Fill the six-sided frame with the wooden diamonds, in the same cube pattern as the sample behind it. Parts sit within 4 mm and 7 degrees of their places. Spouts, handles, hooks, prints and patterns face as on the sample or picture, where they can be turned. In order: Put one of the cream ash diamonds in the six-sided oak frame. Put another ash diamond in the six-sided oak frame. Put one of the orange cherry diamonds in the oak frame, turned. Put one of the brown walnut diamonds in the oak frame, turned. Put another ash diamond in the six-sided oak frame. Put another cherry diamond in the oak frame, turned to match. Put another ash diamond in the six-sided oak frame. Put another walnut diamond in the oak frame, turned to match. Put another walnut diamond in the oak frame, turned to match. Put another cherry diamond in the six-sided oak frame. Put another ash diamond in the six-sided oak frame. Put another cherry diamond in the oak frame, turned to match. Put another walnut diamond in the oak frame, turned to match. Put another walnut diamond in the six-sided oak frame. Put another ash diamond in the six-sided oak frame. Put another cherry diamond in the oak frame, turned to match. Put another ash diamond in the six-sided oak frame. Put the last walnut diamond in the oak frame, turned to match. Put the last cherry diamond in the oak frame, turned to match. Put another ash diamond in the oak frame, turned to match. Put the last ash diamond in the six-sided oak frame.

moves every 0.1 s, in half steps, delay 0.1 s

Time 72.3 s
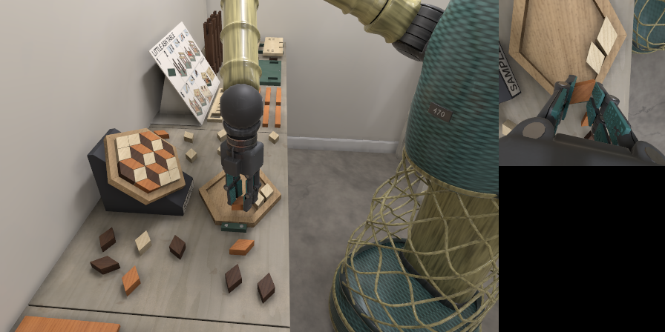C536 R496628400500600500585499447030e500505501

R505508503500510500500
R500504500
R500502500
hold
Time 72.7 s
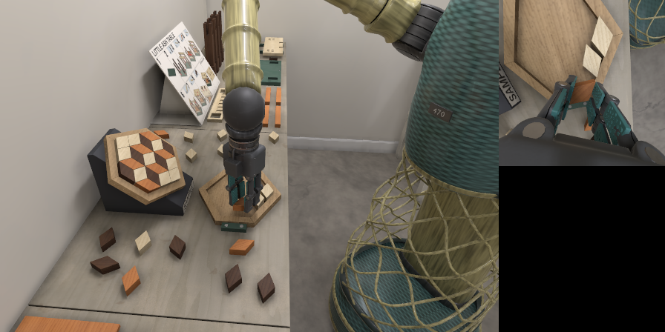C536 R496630401500600500583499444030e500505501

hold
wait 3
R502508500
R502516500
R504520499
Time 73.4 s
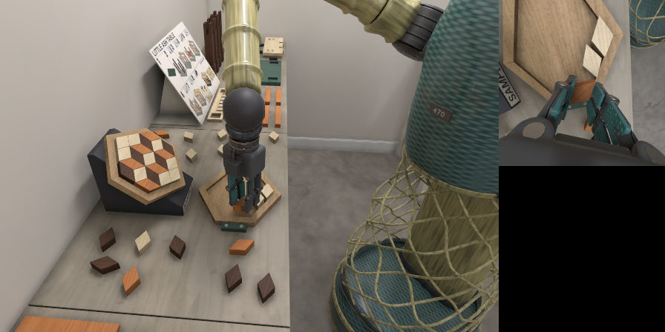C536 R497630401500600499583499444030e499506501

R506522499
R508518498
R507512496500500500515
R503506497
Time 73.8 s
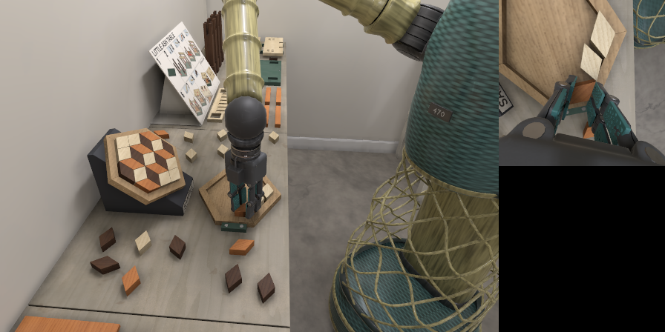C536 R498635400500600500583499444030e498508499

hold
hold
hold
hold
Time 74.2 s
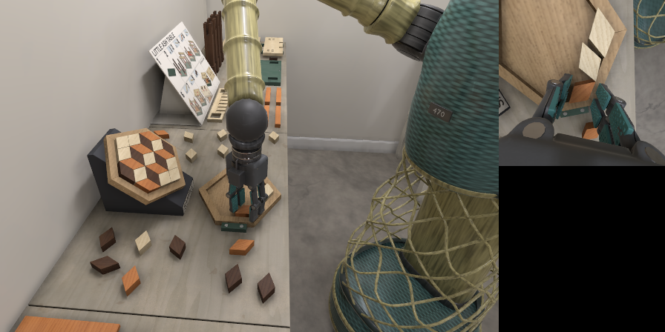C536 R498635400500600499583499444045e498508498

R495482495500498500500
R485466489500492500500
R458462471500484502500
R432468454502478500500
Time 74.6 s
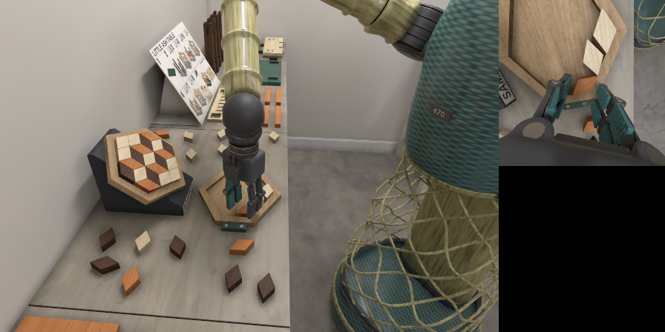C536 R494630397500600499586500449045e499507498

R415482442502474500500
R407494437500472500500
R410500439499472502500
R412500440499474502500
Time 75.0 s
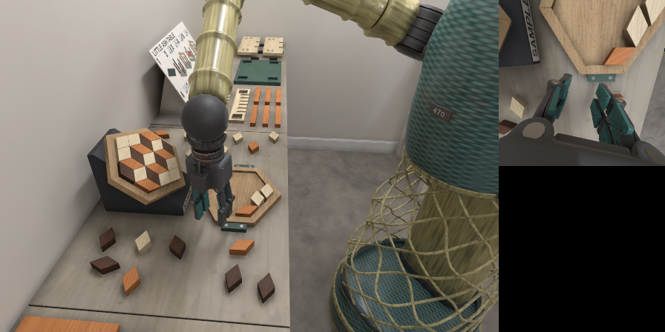C536 R477627386501600500594499465045e496513492

R422506446500476502500
R437512457500480502500
R461514472499488502500
R478512487499494502500
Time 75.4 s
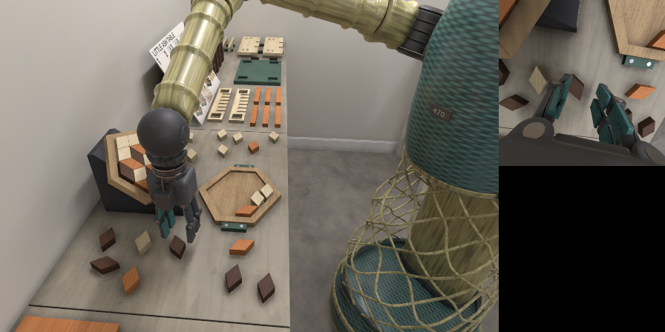C536 R462629375501600500598499480045e494522481

R493508496
R500504498500498500500
hold
hold
